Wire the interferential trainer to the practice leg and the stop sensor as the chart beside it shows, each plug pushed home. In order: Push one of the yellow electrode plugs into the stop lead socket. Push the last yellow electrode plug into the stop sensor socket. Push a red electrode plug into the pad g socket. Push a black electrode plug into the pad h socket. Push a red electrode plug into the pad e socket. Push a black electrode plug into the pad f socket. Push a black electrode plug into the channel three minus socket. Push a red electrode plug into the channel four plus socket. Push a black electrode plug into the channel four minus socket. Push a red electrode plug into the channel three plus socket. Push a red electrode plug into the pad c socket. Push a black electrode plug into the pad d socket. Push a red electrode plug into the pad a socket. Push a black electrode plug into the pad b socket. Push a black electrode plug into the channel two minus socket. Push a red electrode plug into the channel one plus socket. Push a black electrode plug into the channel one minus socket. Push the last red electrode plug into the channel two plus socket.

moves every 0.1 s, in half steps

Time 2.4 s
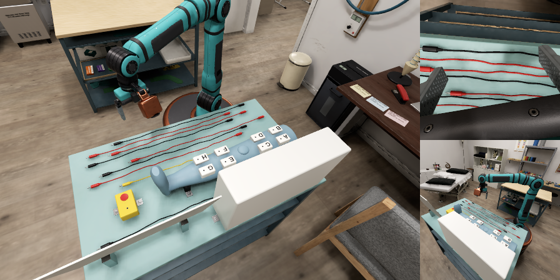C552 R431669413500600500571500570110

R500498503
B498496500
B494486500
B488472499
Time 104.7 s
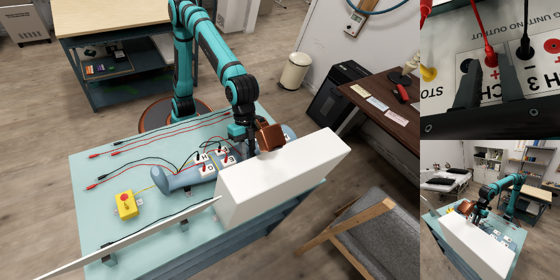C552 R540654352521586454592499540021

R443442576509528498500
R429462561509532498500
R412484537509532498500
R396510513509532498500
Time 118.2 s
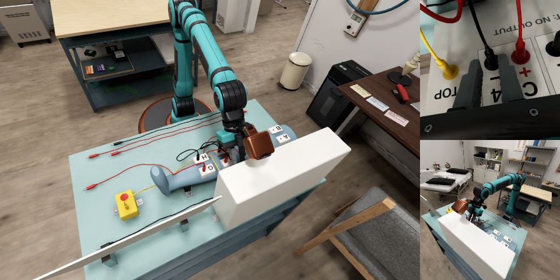C552 R532656346521587455591499541020

R457430578504520499500
R441438574506526498500
R426452558507528499500
R406470533509528498500
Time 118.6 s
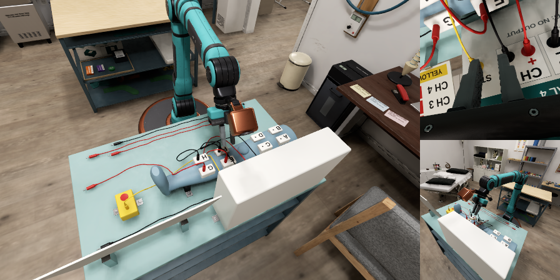C552 R521645358515588455596497527020

R390488506509530498500
R376498488509530498500
R371504479507530499500
R367506477507528499500
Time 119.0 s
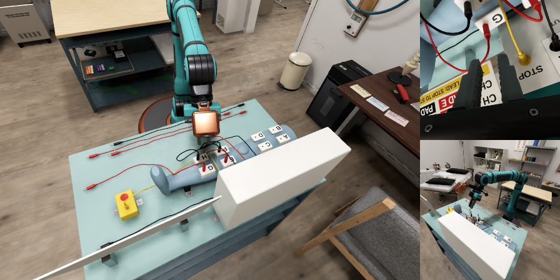C552 R499645356509590457599494508020

R367506477507530499500
R367506477507530499500
R369506476507530499500
R369506476507530499500
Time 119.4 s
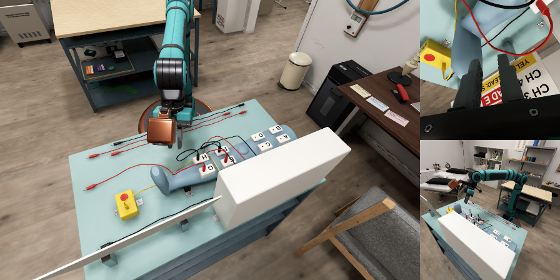C552 R476647352503592461599493490020

R369508476507528499500
R369508476508528501500
R369506476508530501500
R369506476507530499500
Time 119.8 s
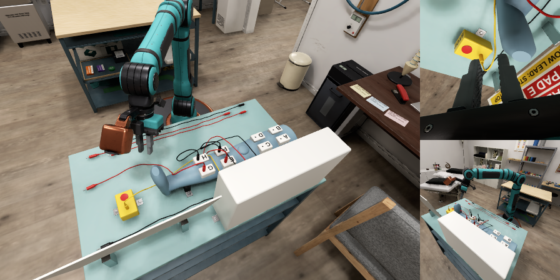C552 R452648347497594466596493472020

R369506476507530499500
R367506477507528499500
R369506476507528499500
R369508476507530499500
